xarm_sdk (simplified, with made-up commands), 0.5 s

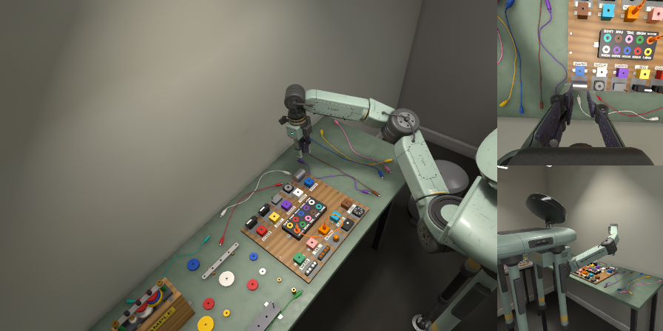R 769 -34 197, -11 0 -99, -4 100 1, 24. Base. Camera 209 680 1129, 53 -42 -73, -72 -68 -14
arm.set_servo_cartesian([768.7, -34.1, 197.3, 179.4, -6.5, -177.5])
arm.set_gripper_position(172)
base.move(0.0, 0.0, 0.0)

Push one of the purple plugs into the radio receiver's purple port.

arm.set_servo_cartesian([828.8, -126.3, 129.6, 179.8, -0.8, -179.7])
base.move(-0.1, 0.0, 0.0)
